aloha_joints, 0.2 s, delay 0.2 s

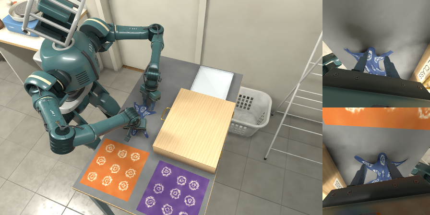R joints 102 38 -118 107 -73 58 -48, 410 -109 36, -12 24 -96, -95 -30 4, 56. L joints 81 34 -92 106 -89 75 -40, 398 55 35, -11 -24 -97, 93 -36 -2, 46. Torso joints 351. Base. Camera 827 -661 1091, -27 55 -79, 92 38 -5
[1.407, 0.586, -1.599, 1.857, -1.556, 1.302, -0.694, 0.42, 1.777, 0.659, -2.058, 1.861, -1.266, 1.017, -0.837, 0.51, 0.351, 0.000, 0.000, 0.000]

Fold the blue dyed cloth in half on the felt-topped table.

[1.395, 0.569, -1.601, 1.808, -1.554, 1.297, -0.743, 0.42, 1.745, 0.639, -2.044, 1.797, -1.248, 1.020, -0.894, 0.51, 0.351, 0.000, 0.000, 0.000]
